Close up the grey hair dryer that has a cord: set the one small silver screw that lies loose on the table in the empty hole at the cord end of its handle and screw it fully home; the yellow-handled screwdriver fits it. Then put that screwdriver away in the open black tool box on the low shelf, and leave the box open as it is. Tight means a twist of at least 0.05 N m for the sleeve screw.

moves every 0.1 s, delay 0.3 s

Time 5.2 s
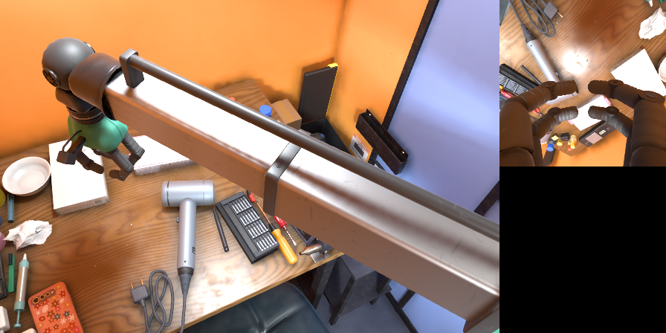C553 R437665376500600500406500534013t518486631i518514630m482514630r482486630e458604362

R499527500e500521501
R499529500e500521500
R500528500e500521500
R500527500e501521500
R500528500e501521500
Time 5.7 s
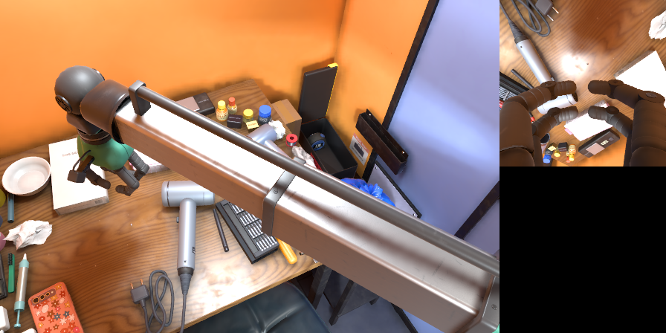C553 R437677376500600500406500534013t518486631i518514630m482514630r482486630e458617362

R500528500e501521500
R500527500e501521500
R500527500e501521500
R500527500e501521500
R500527500e501521500
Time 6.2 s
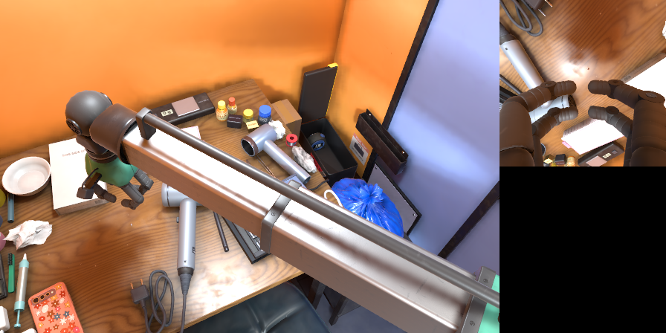C553 R437690376500600500406500534013t518486631i518514630m482514630r482486630e458629362

R500524500e501521500
R500519500e501519500
R500512500e501512500
hold
hold
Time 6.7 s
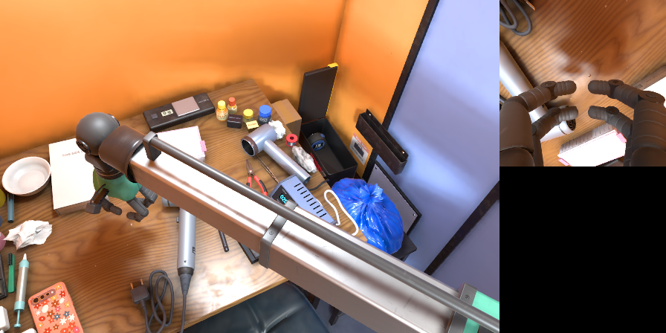C553 R437702376500600500406500534013t518486631i518514630m482514630r482486630e458641362

R497499507
R495500513
R495501512
R497500508
hold
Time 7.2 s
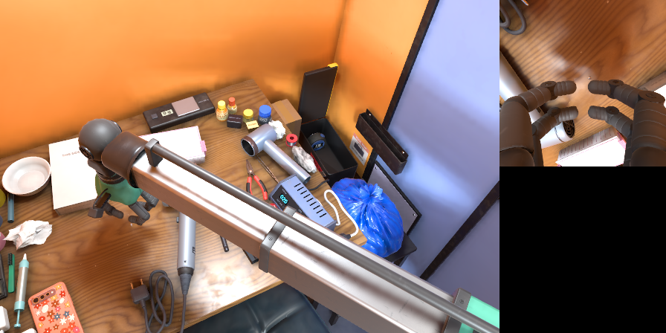C553 R436704378500600500406500534013t518486631i518514630m482514630r482486630e456642365

hold
hold
R500502500
R500509500e500509501
R500517500e500517501
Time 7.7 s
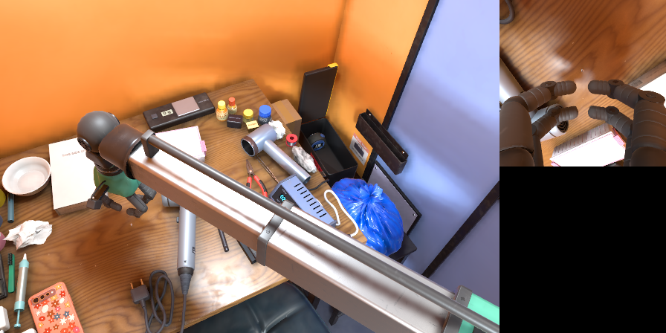C553 R435704381500600500406500534013t518486631i518514630m482514630r482486630e456642367

R500524500e500521501
R500527500e500522501
R500528500e500522501
R500527500e500521501
R500522500e500521501
